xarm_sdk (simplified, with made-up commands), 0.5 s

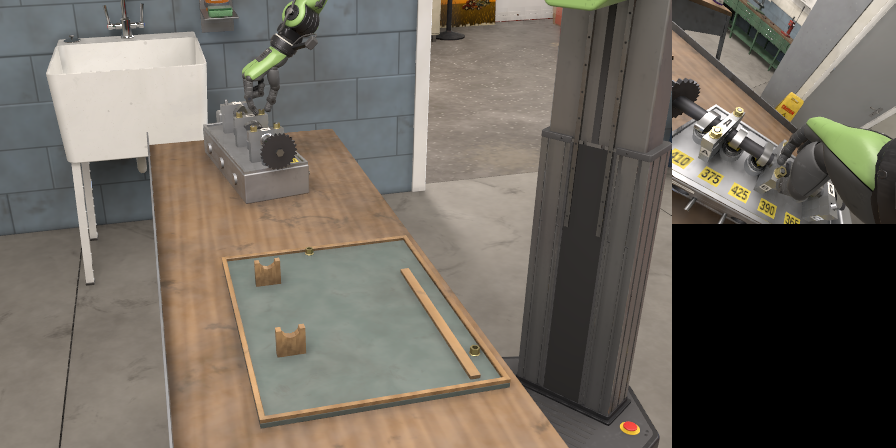R 368 -623 1015, -1 -2 -100, 89 -45 0, 6, tips 10 33 124, 21 65 125, 7 45 68, -10 41 60. Base. Camera 1548 728 1562, -66 -62 -43, -68 73 -1
arm.set_servo_cartesian([367.5, -622.8, 1015.4, -180.0, 1.6, 63.4])
arm.set_gripper_position(57)
arm.move_thumb(9.7, 33.1, 123.9)
arm.move_index(20.7, 64.6, 125.2)
arm.move_middle(6.9, 44.6, 67.8)
arm.move_ring(-9.8, 41.1, 60.0)
base.move(0.0, 0.0, 0.0)

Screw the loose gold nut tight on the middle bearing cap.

arm.set_servo_cartesian([367.7, -622.9, 1015.2, -180.0, 1.6, 63.4])
arm.set_gripper_position(0)
arm.move_thumb(11.6, 46.4, 123.0)
arm.move_index(22.8, 51.4, 123.2)
arm.move_middle(6.9, 44.6, 70.0)
arm.move_ring(-9.8, 41.1, 62.0)
